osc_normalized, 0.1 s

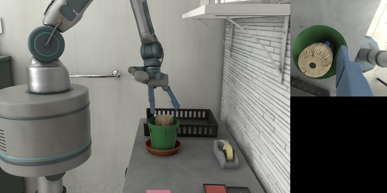R 365 -228 173, -21 -31 -93, -81 59 -1, 82. Camera -410 -1050 518, 64 73 -24, 75 -66 0

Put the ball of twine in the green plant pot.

[0.003, -0.003, 0.119, -0.053, -0.084, 0.001, -0.82]
